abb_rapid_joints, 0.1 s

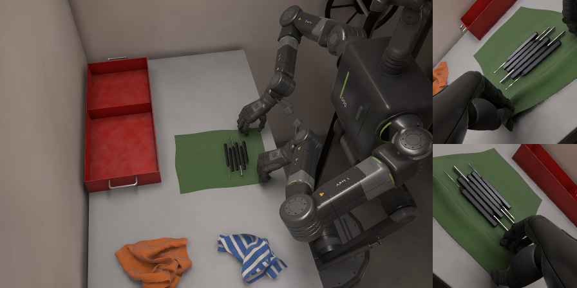R joints 22 68 -64 139 11 -65 69, 295 -218 15, 1 0 -100, 99 17 1, 39, tips 14 18 125, 21 72 126, 4 73 126, -13 73 122, -28 74 109. L joints 70 17 -111 127 21 -92 106, 296 -14 30, 3 0 -100, -98 21 -3, 0, tips 14 -47 123, 22 -50 126, 5 -45 124, -13 -47 122, -28 -49 109. Torso joints 360. Base. Camera 622 759 1234, -12 -61 -79, -98 18 0
T_ROB_R: MoveAbsJ [21.6,68.2,-63.5,139.1,11.0,-64.8,69.0], vmax, fine, tool0;
T_ROB_R: g_MoveTo 39.1;
T_ROB_R: Set_thumb [14.3,17.9,124.9];
T_ROB_R: Set_index [20.6,71.7,125.9];
T_ROB_R: Set_middle [4.2,72.5,125.6];
T_ROB_R: Set_ring [-12.6,72.6,121.8];
T_ROB_R: Set_little [-27.9,74.4,109.5];
T_ROB_L: MoveAbsJ [70.4,16.7,-110.8,127.0,21.3,-92.1,105.9], vmax, fine, tool0;
T_ROB_L: g_MoveTo 0.0;
T_ROB_L: Set_thumb [14.1,-47.0,122.9];
T_ROB_L: Set_index [21.6,-50.4,125.7];
T_ROB_L: Set_middle [4.7,-45.3,124.3];
T_ROB_L: Set_ring [-12.5,-47.3,121.7];
T_ROB_L: Set_little [-27.9,-49.1,109.4];
Set_torso [360.1];
Set_base [0.0,0.0,0.0];

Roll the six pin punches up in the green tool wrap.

T_ROB_R: MoveAbsJ [21.5,67.9,-63.6,138.2,10.6,-64.2,69.0], vmax, fine, tool0;
T_ROB_R: g_MoveTo 20.4;
T_ROB_R: Set_thumb [15.3,29.4,124.7];
T_ROB_R: Set_index [20.6,64.0,125.8];
T_ROB_R: Set_middle [4.2,66.5,125.6];
T_ROB_R: Set_ring [-12.6,66.6,121.8];
T_ROB_R: Set_little [-28.0,69.4,109.4];
T_ROB_L: MoveAbsJ [70.4,16.7,-110.8,127.0,21.4,-92.1,105.9], vmax, fine, tool0;
T_ROB_L: Set_thumb [21.2,-82.8,99.8];
T_ROB_L: Set_index [18.3,-25.2,112.6];
T_ROB_L: Set_middle [4.8,-36.1,118.7];
T_ROB_L: Set_ring [-12.5,-47.8,121.7];
T_ROB_L: Set_little [-27.8,-49.1,109.4];
Set_base [0.0,-0.1,0.0];
